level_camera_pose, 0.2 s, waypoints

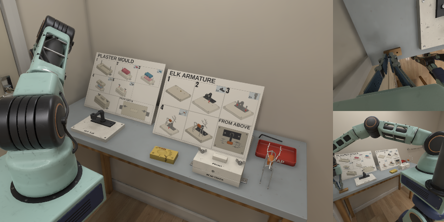R -525 584 1022, 0 100 -1, 90 0 -44, 8. Camera 636, 1 48 88, 100 -2 0
R369646505500600499590500456008

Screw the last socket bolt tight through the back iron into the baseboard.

R369640505500600499590500457000
